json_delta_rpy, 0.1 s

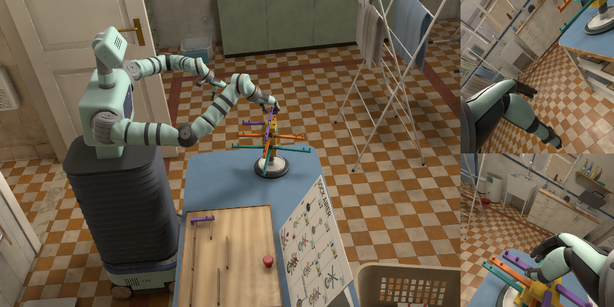R 712 -99 264, 7 30 -95, 97 -25 0, 19, tips 13 24 104, 20 55 105, 5 55 105. L 506 242 150, 0 0 -100, -100 0 0, 81, tips 13 10 103, 18 -89 104, 3 -90 105. Base. Camera 599 -1637 1256, -4 79 -61, 99 -3 -10

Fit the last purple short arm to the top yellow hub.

{"right": {"position": {"x": -10.5, "y": -10.3, "z": 4.9}, "rotation": {"roll": -0.8, "pitch": 0.4, "yaw": 2.6}}, "left": {"position": {"x": 0.0, "y": 0.5, "z": -0.1}}}
